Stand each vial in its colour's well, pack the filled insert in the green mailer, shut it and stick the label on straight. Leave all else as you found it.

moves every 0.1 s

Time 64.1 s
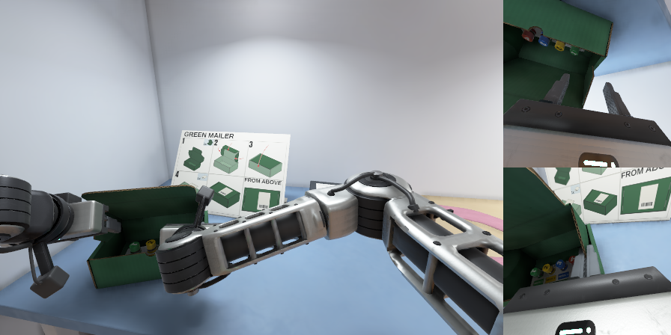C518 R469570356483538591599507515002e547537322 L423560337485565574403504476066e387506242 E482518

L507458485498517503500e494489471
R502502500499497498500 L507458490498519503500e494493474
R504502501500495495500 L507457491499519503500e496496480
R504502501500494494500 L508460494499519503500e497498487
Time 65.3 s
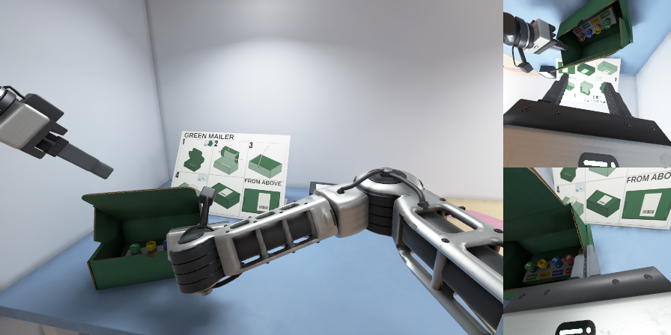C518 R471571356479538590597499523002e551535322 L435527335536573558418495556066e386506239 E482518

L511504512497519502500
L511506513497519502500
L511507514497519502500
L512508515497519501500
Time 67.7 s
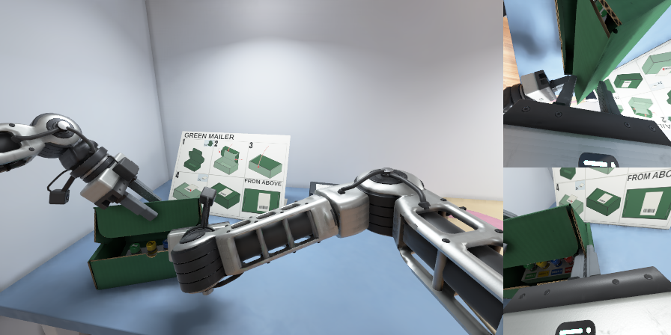C518 R471572356479539590597498524002e551535322 L447557352554579530479478595039e398522266 E482518

L498507506515499504500
L498505504509499502500
L498503502503500501500
hold
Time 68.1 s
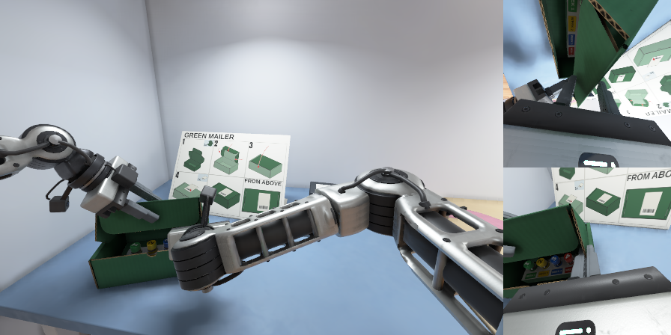C518 R471571356479540589597498523002e552535322 L447558353552575541479464591039e394523263 E482518

hold
R499499499501500501512
hold
R500500499
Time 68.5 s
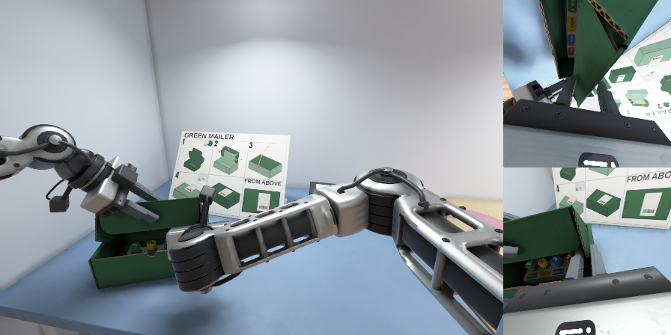C518 R471571356479539590597499523014e551535322 L447558353552575541479464591039e394523263 E482518

hold
R502498492
R505491477
R512485472e503481498
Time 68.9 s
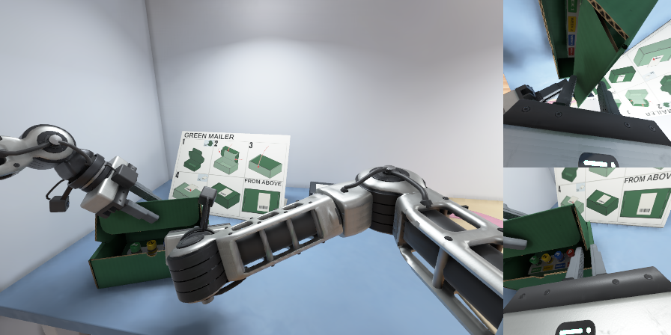C518 R473568349479539590597499524014e552534322 L447558353552575541479464591039e394523263 E482518

R521484477e512477497
R529486488e526484497 L499505500503499502500
R535489500e538492496 L500510497509499503500
R529492506e533495495 L500514494514500503500
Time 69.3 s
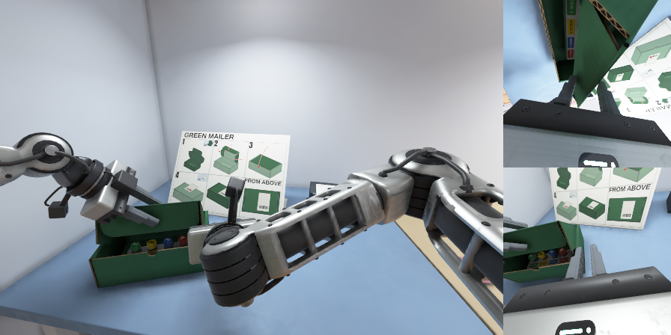C518 R485562346479539590597499524014e562527321 L447560352549572548480456587040e392524261 E482518

R514496504 L501515493515500503500
R503500501 L500516494514500504500
L500516495514500504500
L500516495514500504500
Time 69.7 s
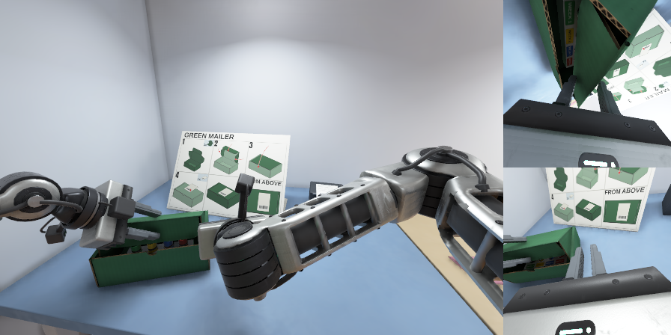C518 R487562346479539590597499523014e566527320 L447566349546562564483436575040e386526253 E482518

L500517495514500503500
L501513495508500502506e497497494
L501506496496500499500e501495500
L501500498489500498500e503497504
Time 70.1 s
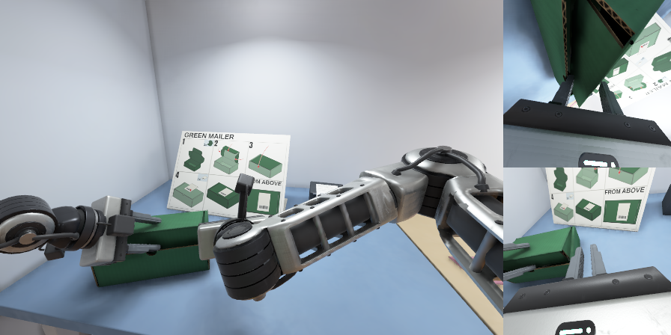C518 R487562346479539590597499523014e566527320 L448570348545559567483432572047e384526251 E482518

L501500498487500497500
L501500498486500497500
L501500498486500497500
L501499499486500497506
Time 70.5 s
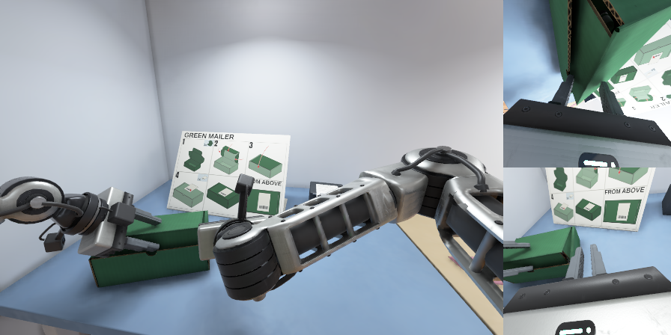C518 R487562346479539590597499523014e566527320 L448569347548569554481448583047e386526254 E482518

L501499498485500497500
L501498498483500496500
L501498497483500496500
L501504495485501497508
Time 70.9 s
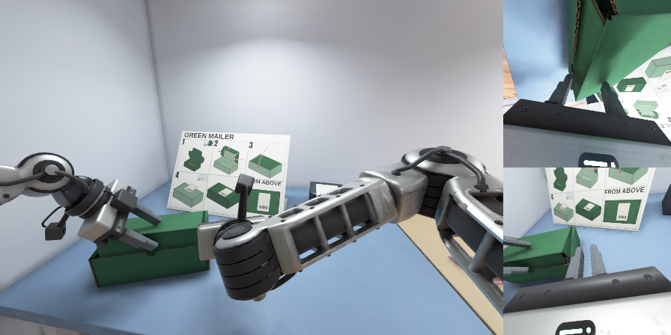C518 R487562346479539590597499523014e566527320 L448568346552577538478468592054e390525259 E482518

L502514493489501498500
L502519494494500499500
L501519495
L500513498499500500500
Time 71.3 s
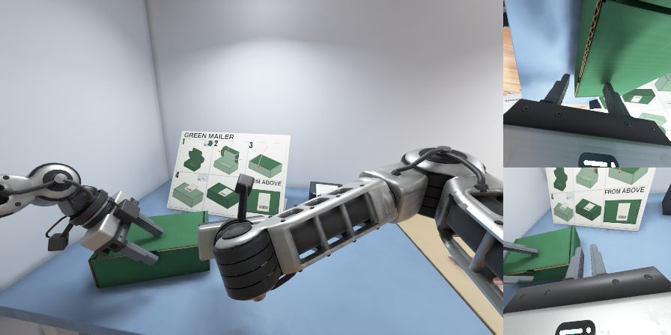C518 R487562346479539590597499523014e566527320 L449575344553579530478478595062e391528261 E482518

L500507499
L500503500499500500500
L500503500
hold
R507501505500499496518 L500496500
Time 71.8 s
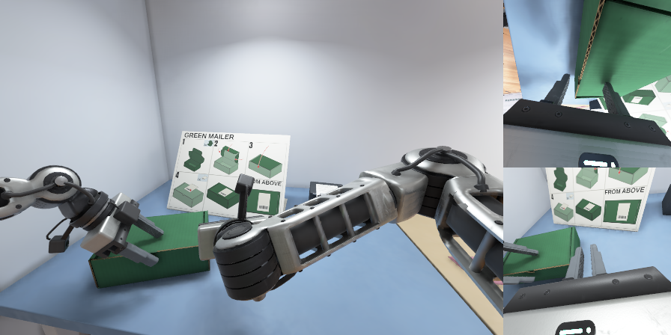C518 R487562346479539590597499523014e566527320 L449576344554579530478478595062e391529261 E482518

R520503513499498488500 L500483500e502489499
R530504519499498483500 L500471500e503483499
R532503520500498482500 L500467500
R532504520500498482500 L500475500
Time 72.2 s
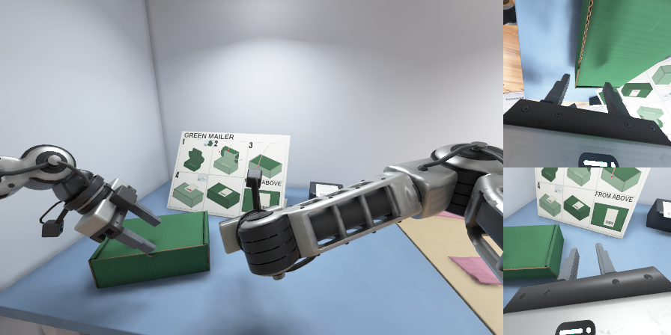C518 R498563353485543589594478526032e576524317 L449566343554579530478479595062e392523260 E482518

R532504520500498482500 L500488500
R532504520500498482500
R532504521500498483500e519494489
R532504521500498483500
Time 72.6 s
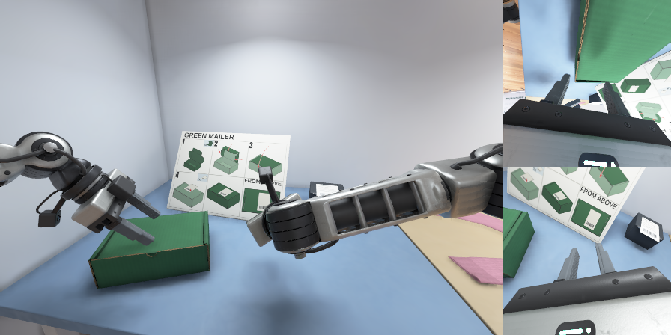C518 R512565362495546589584454529032e585523312 L449563343554579529478479595062e392522260 E482518

R532503520500498482500
R532503520500498482500
R532503520500498482500
R532504520500498482500
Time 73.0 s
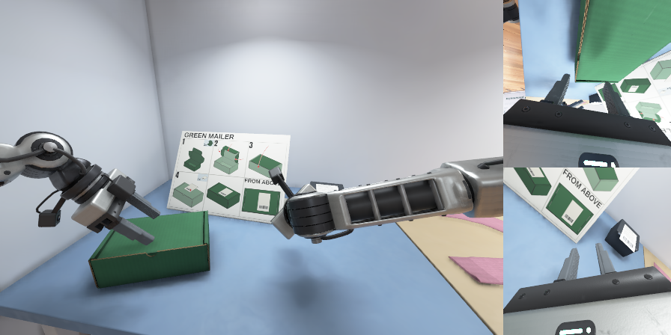C518 R526567371504546589567433532032e592523308 L449563343554579530478479595062e392522260 E482518

R532503520500498482500e509498493
R531503520500498482500
R531502520500499482500 L500500500
R532503520500499482500
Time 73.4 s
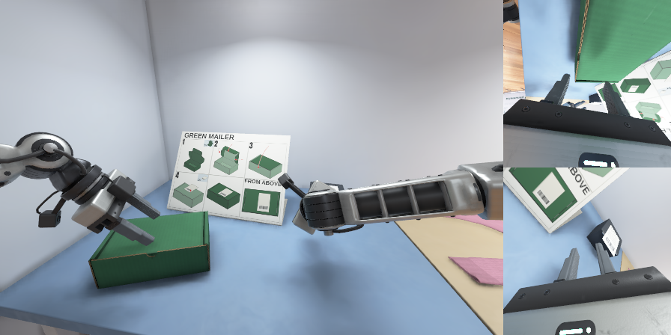C518 R540568380514543589545417533032e596523305 L449563343554579530478479595062e392522260 E482518

R532502520500498483500e511510494
R532503520500498483500
R531503520500498482500e506509497
R527505523500498484500e504509499
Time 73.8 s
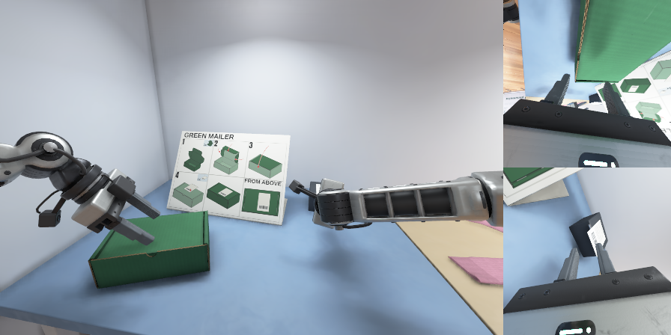C518 R554569389523539589521408534032e600526303 L449563343554579530478479595062e392522260 E482518

R524509528500499489500
R517509524500499494500
R507504511
R501500502
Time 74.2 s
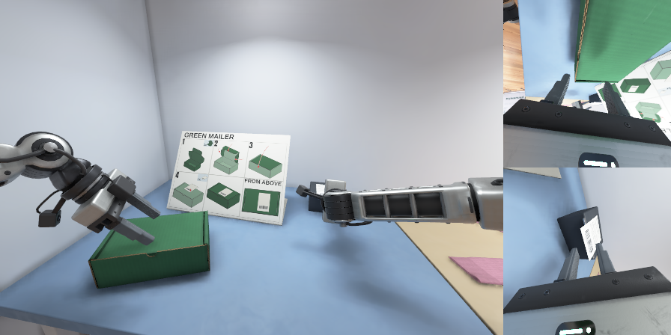C518 R561572398525536590510407535032e599529304 L449563343554579530478479595062e392522260 E482518

R500500500500500500500
hold
R501501504
R504501511
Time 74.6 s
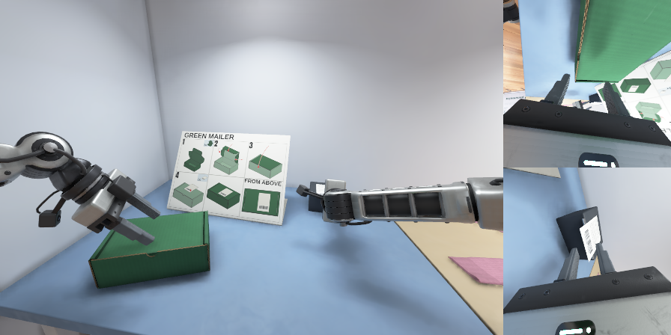C518 R562572399525536590510407534032e599529305 L449563343554579530478479595062e392522260 E482518

R506501516
R505500517
R503500512
R501500505
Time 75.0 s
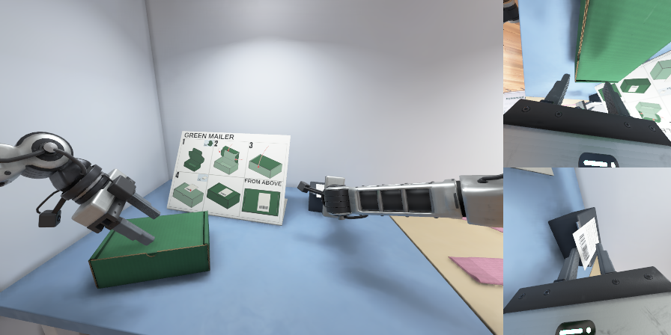C518 R564573406525536590510407535032e597529307 L449563343554579530478479595062e392522260 E482518

hold
R500499500
R500499500500500500468
hold
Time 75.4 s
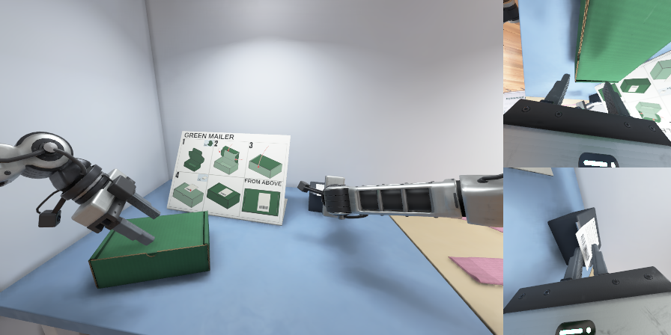C518 R564572406525536590510407535003e597529307 L449563343554579530478479595062e392522260 E482518

hold
hold
hold
hold
R500489499 L492498511498493497460
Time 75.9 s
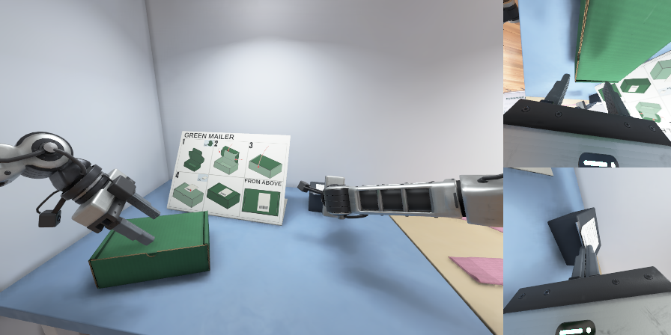C518 R564572406525536590510407535000e597529307 L449563343554579530478479595062e392522260 E482518

R500477498 L484496521496486495460
R498466496 L480495524495484494460
R494461493e503483493 L481494525496484494477
R483466484502498500500 L480494526496483494500
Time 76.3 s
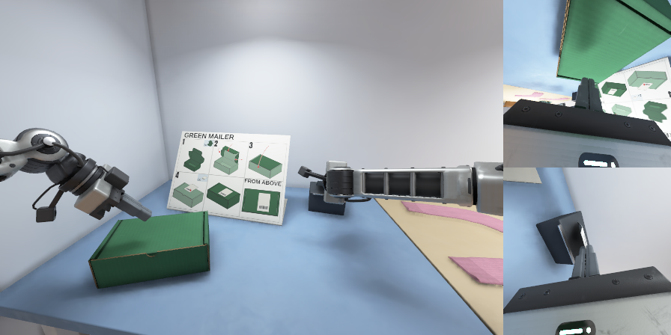C518 R563559404525536590510407535000e598524304 L441561353553577536456488589000e395523263 E482518

R470472473504495500500 L480495525496483494500
R463478468504493501500 L480495525496483494500
R460481466504493501500 L482495523496485494500
R460482465504493501500e496491500 L489497514498491496500
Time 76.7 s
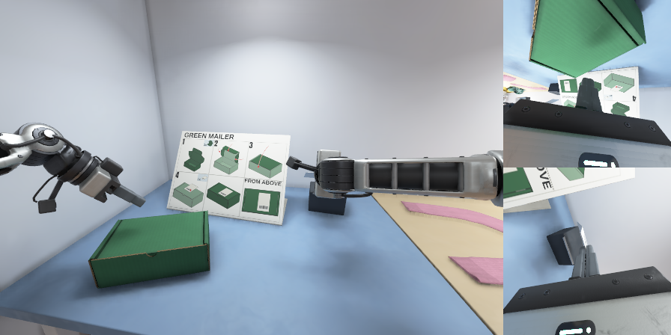C518 R550549393518532593508405531000e600521302 L433558363550575543437497578000e400524268 E482518

R458484465505493501500e492487502
R456486467505493501500e485488507 L500499500500499500500
R454490469504494501500
R452494471504494501500
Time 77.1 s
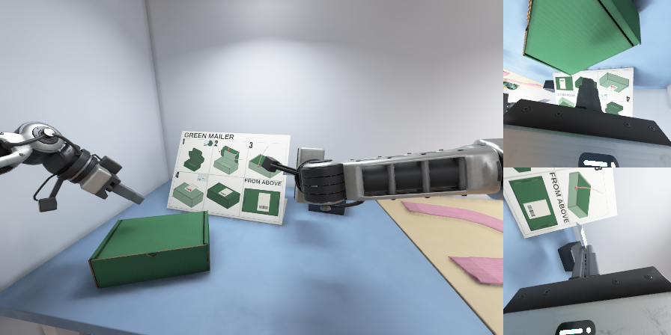C518 R529542376507525597506403524000e594516304 L432558365550574545433500574000e400524269 E482518

R450497473504493500500
R449501476503493499500e462489516
R449505478501494499500e457489516
R448508481501494499500e453493515
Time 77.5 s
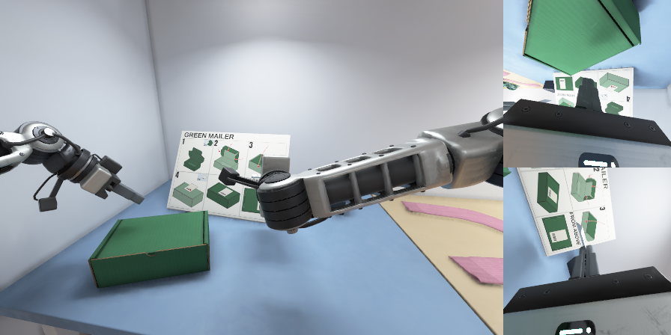C518 R507542365497520598503402520000e578512311 L432558365550574545433500574000e400524269 E482518

R447510483501494499500
R447513485501495499500
R448515486501495499500
R448516487501495499500
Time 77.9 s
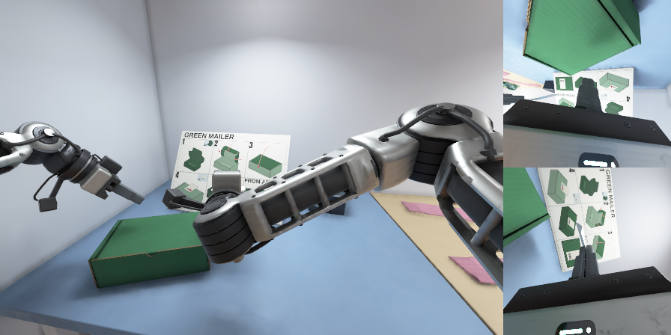C518 R487547359491519598501402519000e556513317 L432558365550574545433500574000e400524269 E482518

R448516488501495499500e450507501
R447516488501494499500e449499494
R448517488501494499500e451502491
R453521488500495500500e457513493
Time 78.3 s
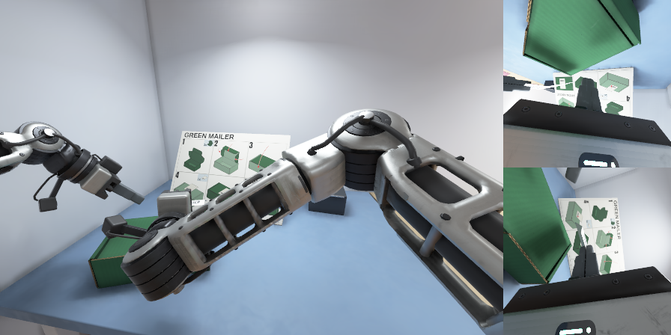C518 R464554353483518597498402517000e534514315 L432558365550574545433500574000e400524269 E482518

R460525490500496500500e463519494
R477516495 L500500501
R493506498
hold
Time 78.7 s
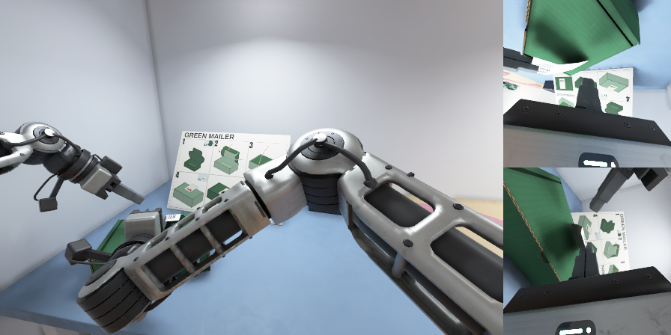C518 R450562350480517596497401517000e524520313 L432558365550574545433500574000e401524269 E482518

R500500500500499499500
hold
hold
R501510498
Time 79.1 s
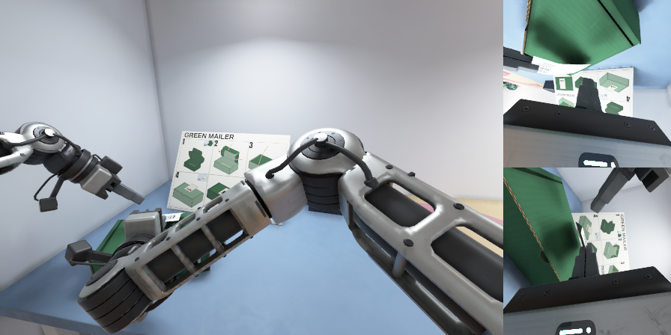C518 R450562350479517596496402517000e524520313 L432558365550574545433500574000e400524269 E482518

R501519497 L503502501
R501521497 L518512506
R501517497 L535522511
R501510499 L538526511
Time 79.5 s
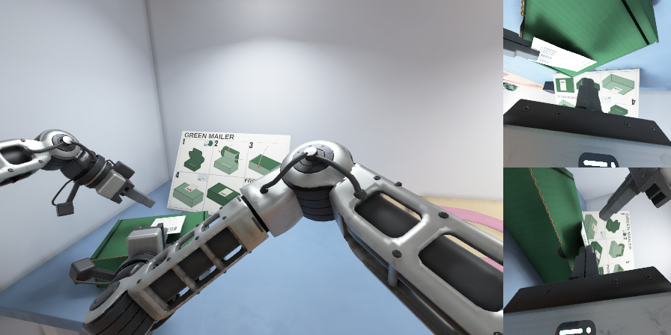C518 R450570348479517596496401517000e522524314 L439563368550574545433500574000e403526272 E482518

L529525509
L515523505
L505519502
L500511500
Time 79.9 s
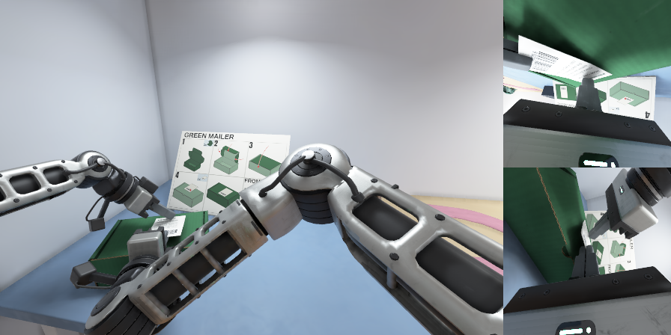C518 R450571348479517596496402517000e522525314 L447572370550574545433500574000e407530275 E482518

hold
R500500499
R500500499500501500500
hold
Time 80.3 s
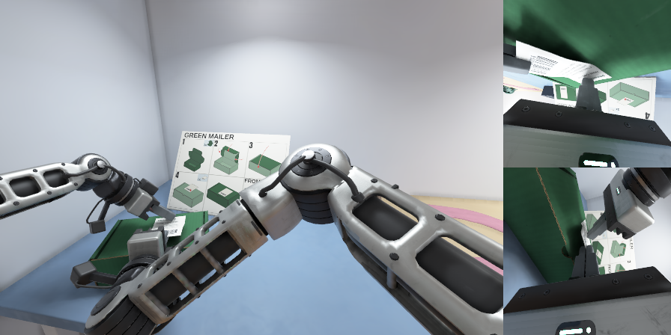C518 R450571349479517596496402517000e522525314 L447573370550574545433500574000e406531275 E482518

hold
R500500500500500500510
R500500500500500500508
R500500500
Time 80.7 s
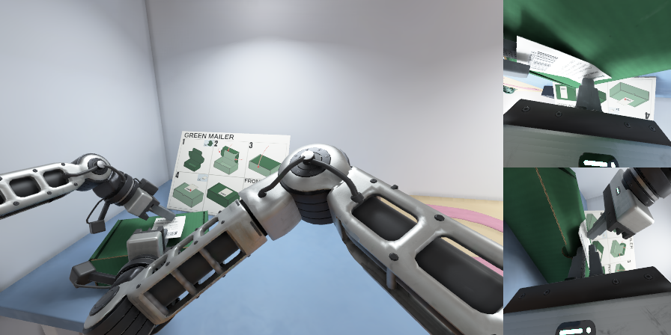C518 R450571348479517596496402517006e521525314 L447573370550574545433500574000e406531275 E482518

hold
R500500498
R502499490499500500500e496492496
R505497478498500500500e494484493 Le502497500
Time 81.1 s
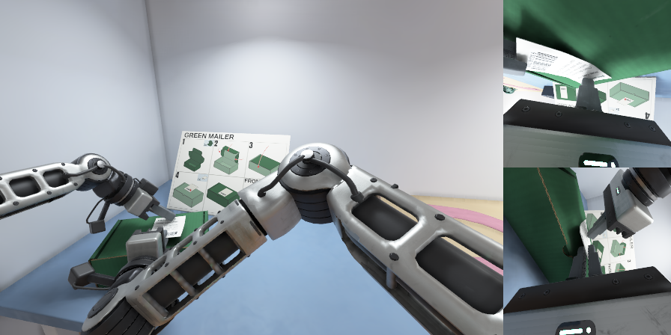C518 R451570347479518596496402518006e521523313 L447573370550574545433500574000e406530275 E482518

R507493468495500499500e497481493
R510489462491500498534e498474490 L500503500500500500500
R519486461490500498500e507469492 L499503500503500497500
R529486466490500498500e515467492 L499503500506500494500
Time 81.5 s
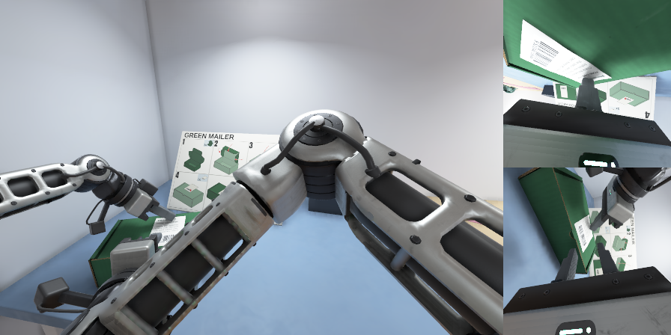C518 R456566331479528594494404528040e521513310 L447573370551572547433500574000e405530274 E482518

R542492485493501498500e528473499 L499503499507500492500
R546497501e536484505 L499503497506500492500
R531500506e526493505 L502504486503500495500
R511500503 L506505472
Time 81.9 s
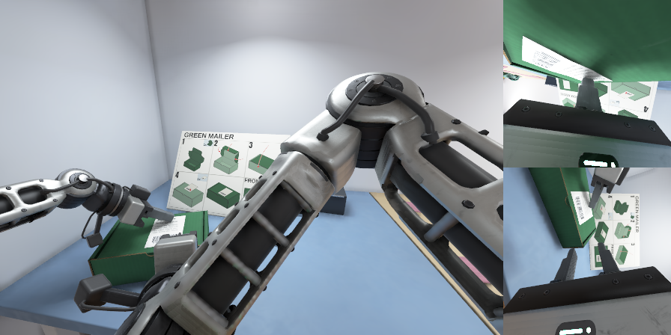C518 R472564328480534592493406534040e533504310 L447572368558561553433500574000e398534268 E482518

R501500501 L507505464
L507505464
L507506464499501501500
L509505467
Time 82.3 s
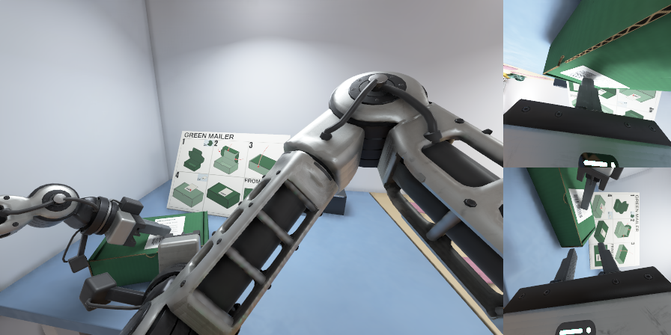C518 R473564328480534592493406534040e533504310 L451573353558561554433499574000e389530258 E482518

L518505481
L526504500
L516503519
L501503532
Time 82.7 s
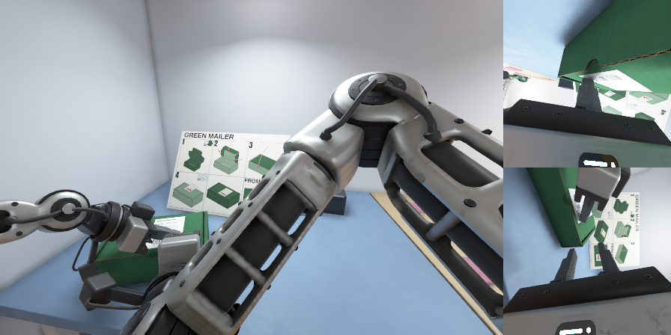C518 R473564328481534592493406534040e533504310 L458573350559561553433499574000e391527261 E482518

L493503537
L492503538
L491502539
L490503535
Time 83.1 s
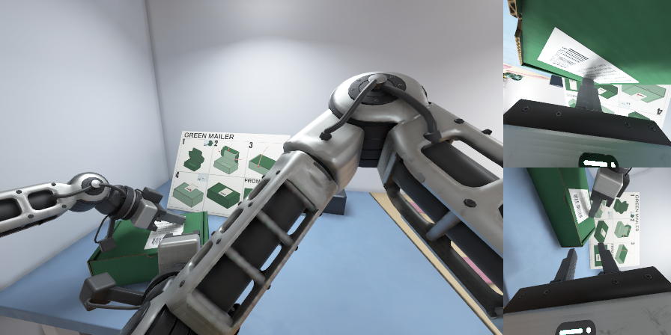C518 R473564328481534592493406534040e533504310 L456573366559561553433500574000e400534271 E482518

L481503519
L471504502
L465504494
L467504491
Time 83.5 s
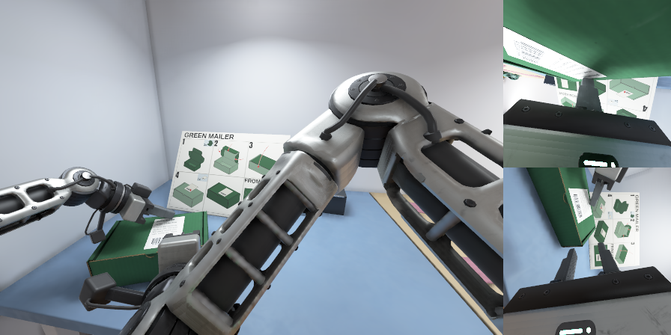C518 R473564328480534592493406534040e533504310 L445572372559561553433500574000e401537272 E482518

L482504480e478496480
L499505467e473490475
L507505461
L508505461
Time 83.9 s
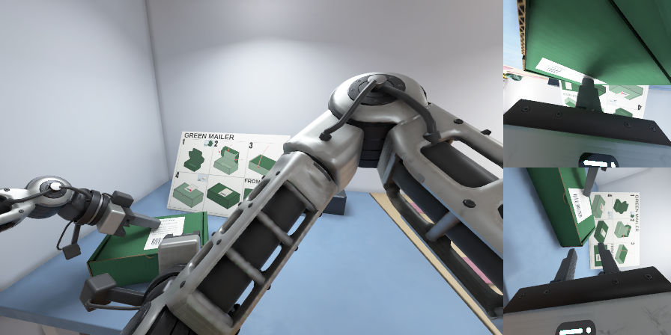C518 R473564328480534592493406534040e533505310 L442573360558561554433499574000e390534261 E482518

L507505461
L507505463
L505505476
L502504491
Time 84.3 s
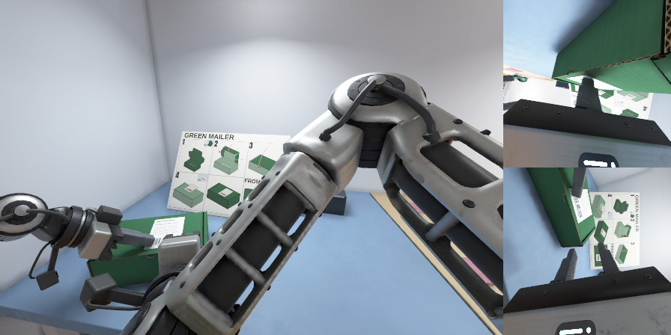C518 R473564328480534592493406533040e533505311 L445573346558561554433499574000e383531251 E482518

hold
hold
L492485498499500500540
L483467497499500500540
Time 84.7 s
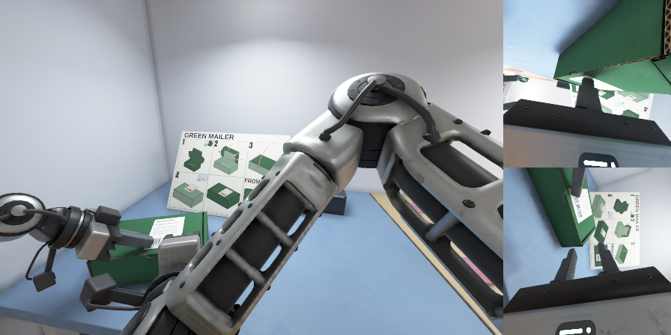C518 R473564328481534592493406534040e533504310 L444572345559561553433500574000e383531250 E482518

L470464494500500500540
L459476491500500500532
L452483491500500500500e491499481
L456485491
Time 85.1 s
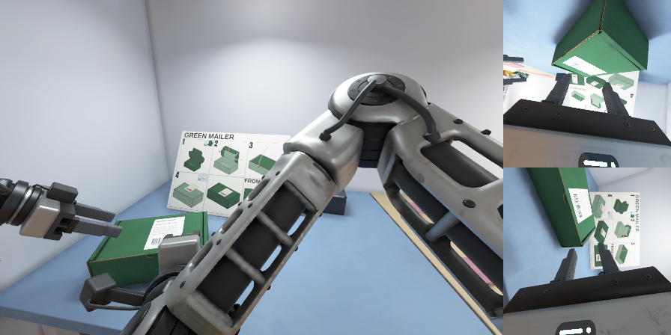C518 R473564328480534592493406534040e533505310 L430560343558561553433500574060e379529242 E482518

L473490494
hold
hold
hold
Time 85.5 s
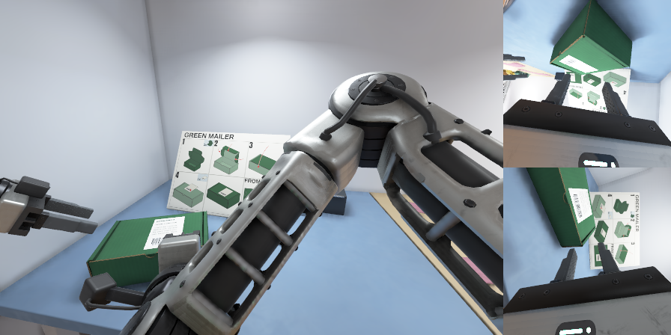C518 R473564328481534592493406534040e533504310 L420557340559561553433500574060e378529240 E482518

hold
L500500500
hold
hold
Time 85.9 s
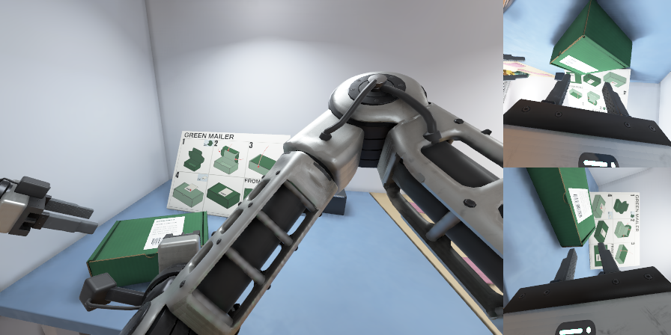C518 R473564328481534592493406534040e533504310 L420557341559561553433500574060e378529240 E482518

hold
hold
